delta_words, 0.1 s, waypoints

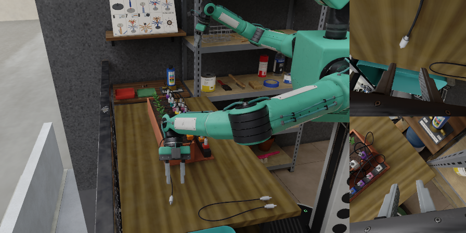R 118 365 1662, -28 95 14, 31 -5 95, 30. L -13 666 814, 2 80 -60, 99 8 13, 40. Base. Camera 1569, -1 45 89, 100 2 0

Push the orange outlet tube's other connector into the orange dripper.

R away 1 L left 4 down 33 near 7 tipnear 8 cw 5 tipright 5 B500500499
